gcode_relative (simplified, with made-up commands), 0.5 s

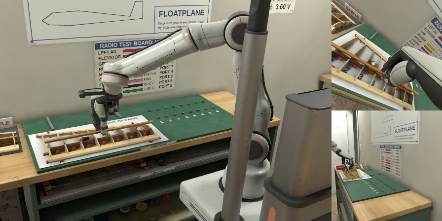R 480 362 80, 3 -3 -100, 100 -4 3, 6, tips 21 52 177, 34 78 178, 9 80 178, -14 60 80, -31 59 73. Camera -654 720 669, 80 -45 -40, -47 -88 4

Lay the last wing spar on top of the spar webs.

G91 G1 X-0.8 Y0.3 Z-3.7 A0.0 B0.0 C0.0 S0.0
